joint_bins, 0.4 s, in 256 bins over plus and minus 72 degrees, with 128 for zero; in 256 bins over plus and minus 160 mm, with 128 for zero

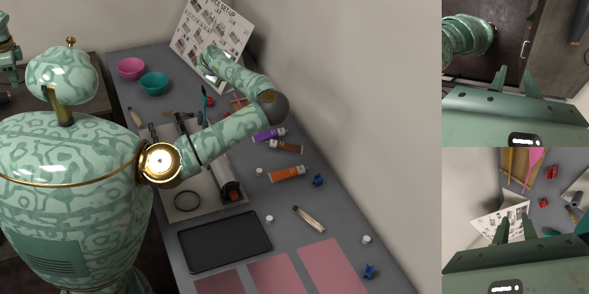R joints 129 56 -115 110 -137 74 -23, 613 -303 214, 70 -8 -71, -63 41 -66, 27. L joints 140 70 -101 118 -117 136 118, 383 333 263, 0 0 -100, 87 48 0, 36. Torso joints 273. Base. Camera -681 -527 1160, 70 13 -70, 19 -98 0

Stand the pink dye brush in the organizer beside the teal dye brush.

99 137 142 107 156 89 140 62 128 128 128 128 128 128 128 82 128 128 128 128
